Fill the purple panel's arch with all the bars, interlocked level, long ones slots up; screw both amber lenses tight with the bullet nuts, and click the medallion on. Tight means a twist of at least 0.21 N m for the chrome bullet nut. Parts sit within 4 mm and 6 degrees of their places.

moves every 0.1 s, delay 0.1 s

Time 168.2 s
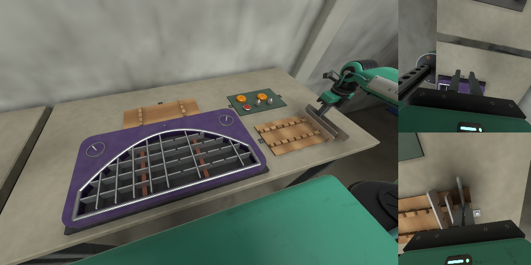C550 R639620372501600500596499529003e653556280 L357563284500600500471500596022e339545200 E483550

R500480499
R499469499
R496462498
R490462496
R479471492
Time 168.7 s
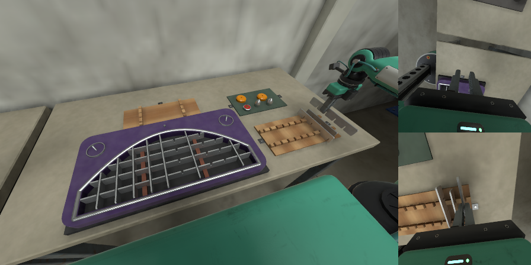C550 R638607372501600501596499529003e653555280 L357563284500600500471500596022e339545200 E483550

R467481489
R457490486
R451496485499500500500
R448499484
R447500483
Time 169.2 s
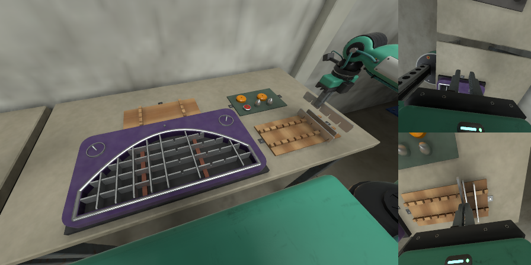C550 R620600367501600501596499529003e653555281 L357563284500600500471500596022e339545200 E483550

R447499483
R447499484
R448500484
R448500484
R448499484e488504529
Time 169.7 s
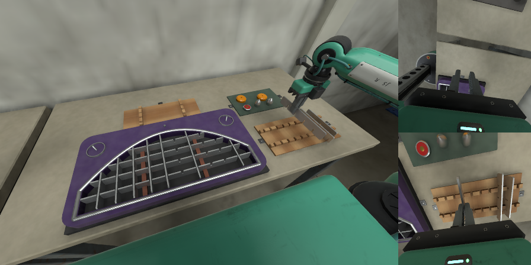C550 R588600358501600500596499529003e649558292 L357563284500600500471500596022e339545200 E483550

R448499484e485503532
R448499484e482502535
R448500483e477506537
R448499484e474506539
R448499484e469506541
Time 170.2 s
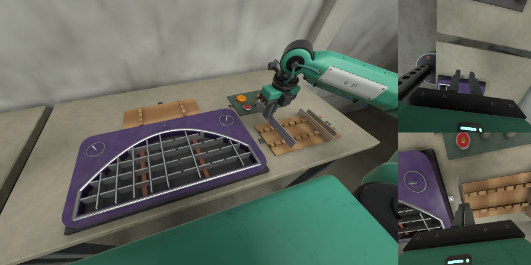C550 R560600350501600500596499529003e639560310 L357563284500600500471500596022e339545200 E483550

R448499484e466504541
R448499484
R448499484
R448500484
R448499484
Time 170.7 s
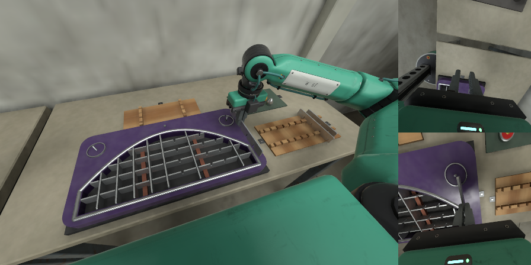C550 R534600343501600500596499529003e623562328 L357563283500600500471500596022e339545200 E483550

R449499484
R449499484e448500529
R448499484499501501500e446496526
R448499484e447486522
R449499484e448484518
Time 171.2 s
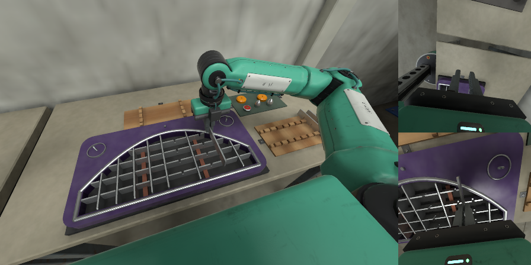C550 R502599335501600500596499528003e590560347 L357562283500600500471500596022e340545200 E483550

R453498486
R459500487
R469503490
R479507493
R490511496
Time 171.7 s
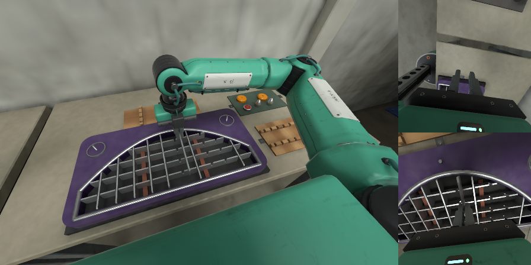C550 R480601329501600500596499528003e568559352 L358563283500600500471500596022e340545200 E483550

R497513498
R500510499
R501505499
hold
hold
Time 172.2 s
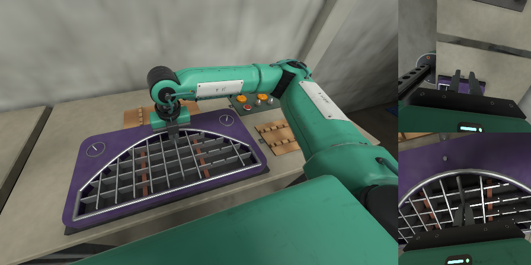C550 R478606328500600500596500528003e567561352 L358563283500600501471500596022e340545199 E483550

hold
hold
hold
R502499500
R503499500
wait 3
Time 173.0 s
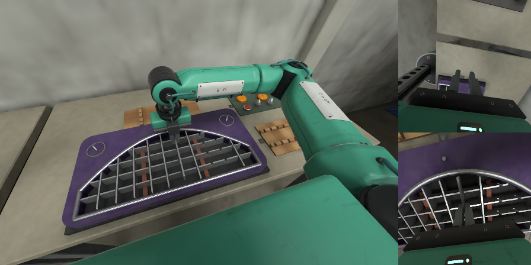C550 R479606328500600500596500528003e568561352 L358563283500600501471500596022e340545199 E483550

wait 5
R501504499
R501508499
R501512499
R501515499
R501516499
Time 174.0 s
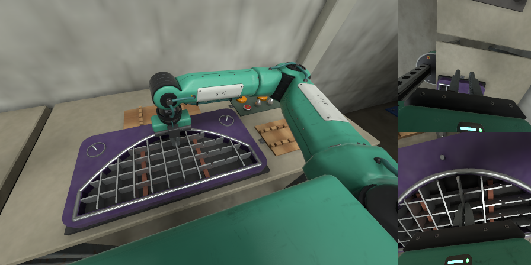C550 R479612328500600500596500528003e568564352 L358563283500600501471500596022e340545199 E483550

R501515500
R501513500
R501511500
R501507500
hold
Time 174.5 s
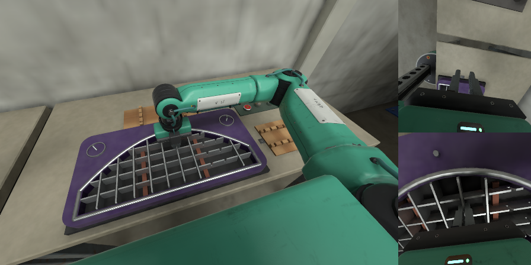C550 R479618328500600500596500528003e568568352 L358563283500600501471499596022e340545200 E483550

R501502500
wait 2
R501501500500499500519
R501500500
R501500500500500500500
hold
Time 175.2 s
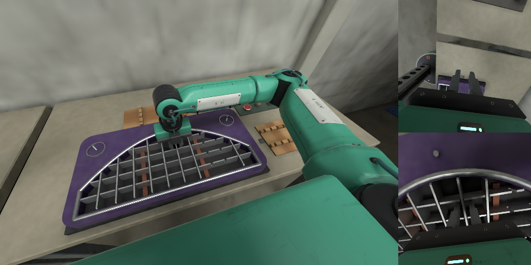C550 R479618328500600500596500529022e568568351 L358563283500600500471500596022e340545199 E483550

hold
hold
R501499499
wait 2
R501491499
R502483499
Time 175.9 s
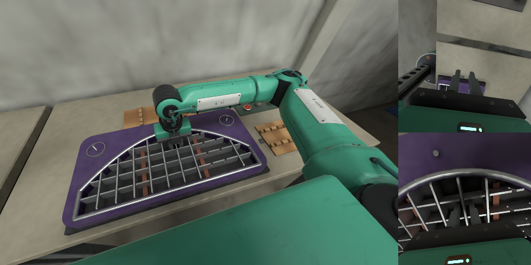C550 R479617328500600500596500529022e568567352 L358563283500600501471500596022e340545199 E483550

R505474500
R512469502
R526476506
R541488510
R555497514
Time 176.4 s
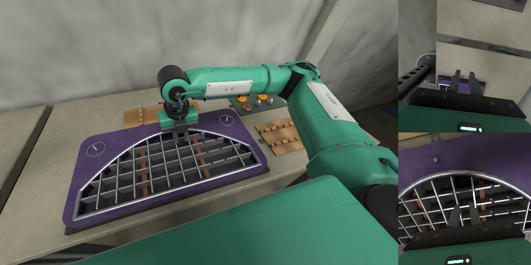C550 R489605331500600500596500529022e579562350 L358563283500600501471500596022e340545200 E483550

R563499516
R565500516e570497473
R565500516 Le500498500
R566500516
R566500516
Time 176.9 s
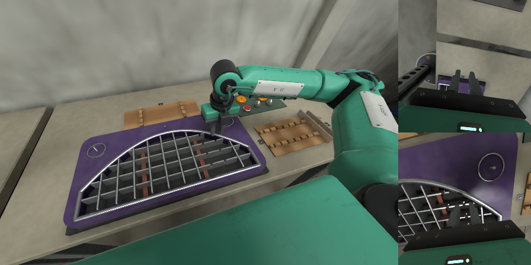C550 R523606339500600499596500529022e615562334 L357563283500600501471500596022e340545199 E483550

R566498517e557493453
R566500516
R565499516
R565499516
R565499516
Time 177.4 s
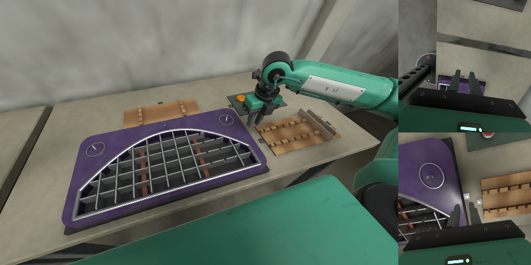C550 R558605348500600499596501529022e641559307 L357563283500600501471499596022e339545200 E483550

R565499517501500500500
R564499517
R565499516
R565499516
R564499517
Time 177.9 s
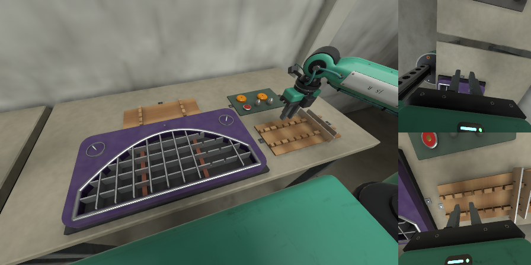C550 R594605357499600500596501529022e652557285 L357563284500600501471500596022e339545200 E483550

R562499516
R559499515
R549500513
R536502510
R521507506
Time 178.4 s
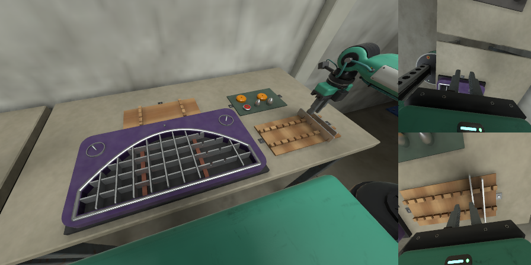C550 R622605364499600499596501529022e654555277 L357563284500600501471500596022e339545200 E483550

R510511502
R504509500
R501505499
hold
R499500499
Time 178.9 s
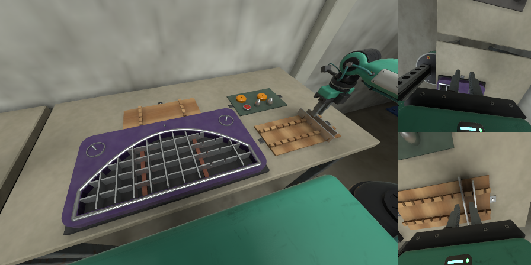C550 R625610364500600500596500529022e654555276 L357563284500600500471500596022e339545200 E483550

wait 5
R499499499
R498499499
hold
hold
hold
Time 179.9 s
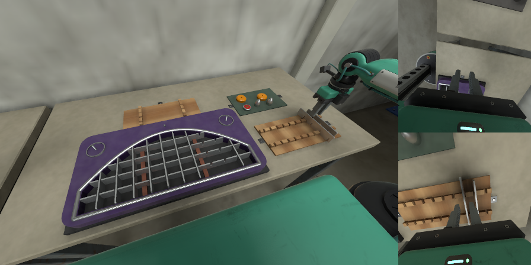C550 R624610364500600500596500529022e654555276 L357563284500600500471500596022e339545200 E483550

R500505500
R500512500501500500500
R499516500
R499517499
R500515499
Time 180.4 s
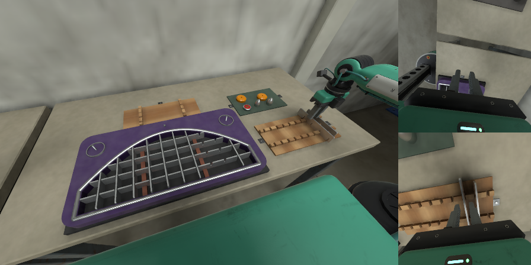C550 R624616365500600500596500529022e654555277 L357563284500600500471500596022e339545200 E483550

R500512499
R500507499
R500503500
hold
R500499499
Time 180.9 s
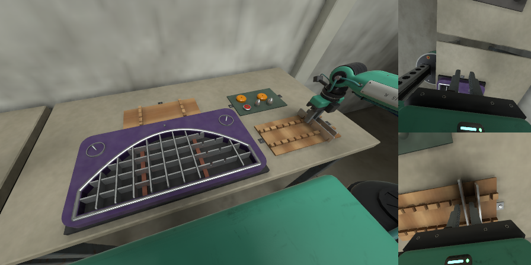C550 R624620365500600500596500529022e654555277 L357563284500600500471500596022e339545200 E483550

R500499499500500500478
hold
R500499499
hold
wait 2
R500495499
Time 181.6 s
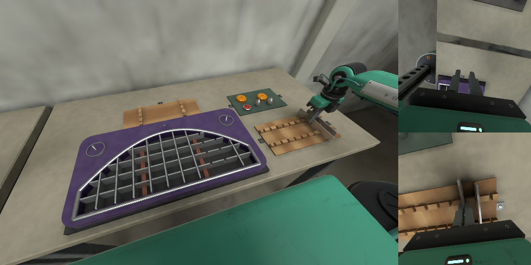C550 R624620365500600500596500529003e654555277 L357563284500600500471500596022e339545200 E483550

R500490499
R500479499
R499468498
R497462497500498500500e501503501
R494463496500495500500
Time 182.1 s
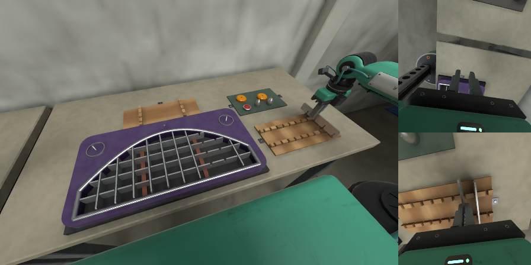C550 R624608364500600501595500530003e654555276 L357562284500600500471500596022e339545200 E483550

R489472494500491500500
R483484492500487500500
R478493490500483500500
R476498489500481500500
R475499488500481500500
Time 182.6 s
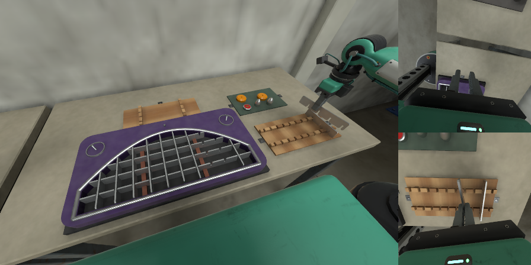C550 R614600361500600501584499553003e654555277 L357562284500600500471500596022e339544200 E483550

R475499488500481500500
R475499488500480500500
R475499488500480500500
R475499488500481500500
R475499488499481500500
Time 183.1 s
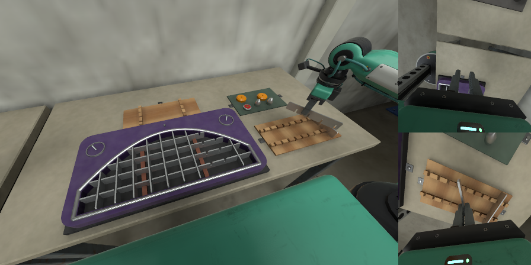C550 R600599355500600501560499580003e653555279 L357562284500600500471500596022e339544200 E483550

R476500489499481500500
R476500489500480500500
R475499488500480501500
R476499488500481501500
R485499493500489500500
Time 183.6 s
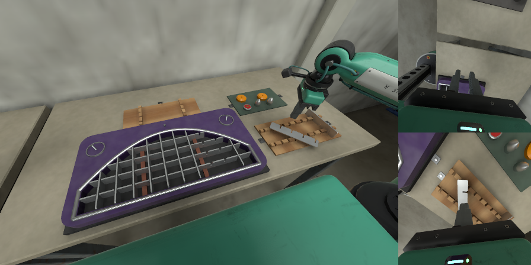C550 R587599349500600500527500596000e652556284 L357562284500600500471500596022e339544200 E483550

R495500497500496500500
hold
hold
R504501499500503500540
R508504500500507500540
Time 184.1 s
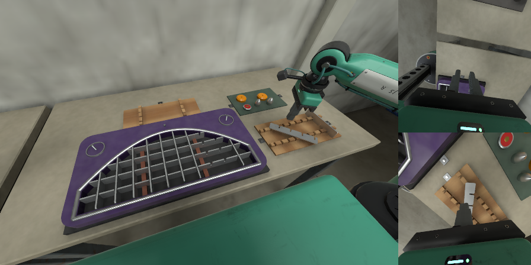C550 R586600349500600500525500597006e652556284 L357562284500600500471500596022e339544200 E483550

R514509501500513500536
R518513501500516501500
R515516500500513501500
R509516500500507500500
R503511500
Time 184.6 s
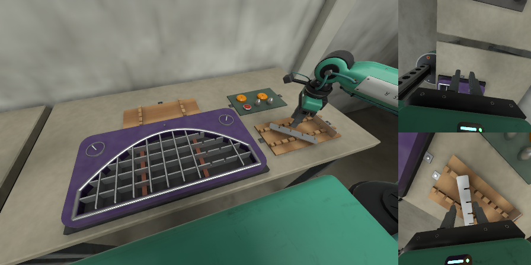C550 R593607350499600500545500590042e653555279 L357562284500600501471499596022e339544200 E483550

R501505500501501500500
hold
hold
hold
R500500499
hold
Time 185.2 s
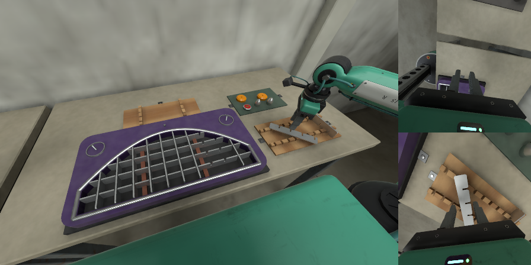C550 R593609350499600501545500589042e654555278 L357562284500600500471500596022e339544200 E483550

hold
hold
R500504499
R500511499499500500500
R501517499499501499500
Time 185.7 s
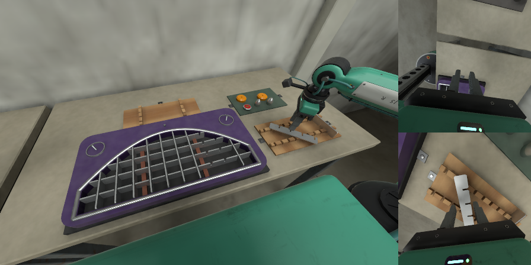C550 R593611350499600500545500589042e654555279 L357562284500600501471500596022e339544200 E483550

R501519499
R500516499
R500513499
R500510499
R500507499
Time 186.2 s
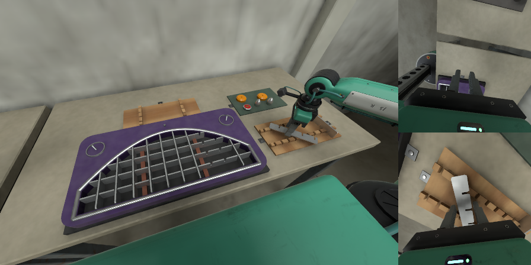C550 R593620349500600500546500589042e653555279 L357562284500600500471500596022e339544200 E483550

R500504499
hold
hold
R500499499500500500478
hold
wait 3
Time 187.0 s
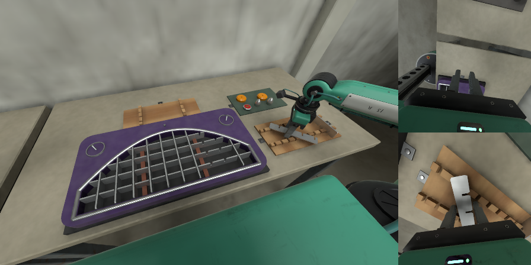C550 R593621349500600500546500589042e653555280 L357562284500600500471500596022e339544200 E483550

hold
hold
hold
R500495500 L502499500501501500500
R501489500 L505499502501502500500
R501478499 L512499506503506501500
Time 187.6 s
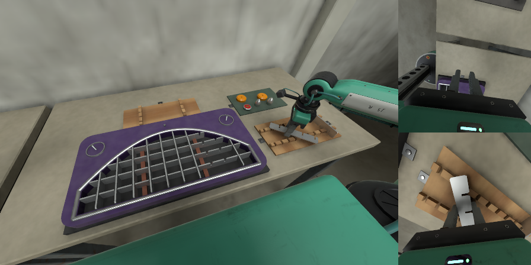C550 R593619349500600500546500589033e653555279 L358562284500600501473499596022e339544200 E483550

R501467498 L520499510505510501500
R500460498 L528498514507514501500
R499458499 L533498517508516501500
R493462498498501501500 L535498519508517501500
R484466497497503502500 L536498520509517500500e502484512
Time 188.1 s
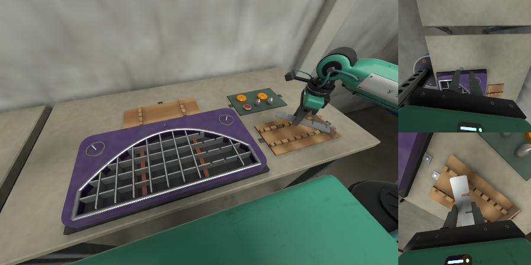C550 R592599349499600499547501588033e653555280 L373562293499599513498487599022e339539205 E483550

R471476496495505502500 L536498520509517499500e502484511
R460485495494507503500 L537497519509518498500e502486512
R452490495493508504500 L537498519509518498500e502487514
R449492494493509505500 L537498519509518497500e502488514
R448493494493509506500e480503538 L537497518509517496500e502489515
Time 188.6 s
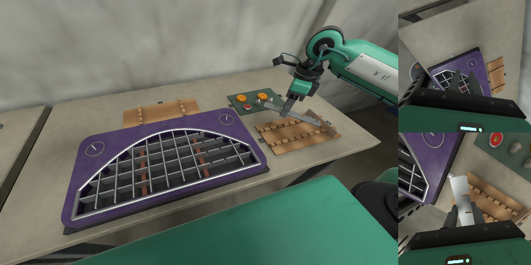C550 R570591347492599489558513581033e646559299 L393561303509596528529471591022e341531211 E483550

R448493494493509506500 L538497518509517496500e502490517
R448493494493509506500 L538497518508518496500e503488519
R448494494493509506500 L538497518508518495500e503490520
R447493494493509507500 L538496518508517495500e503490521
R447492494493509507500 L538497517508517494500e504492523
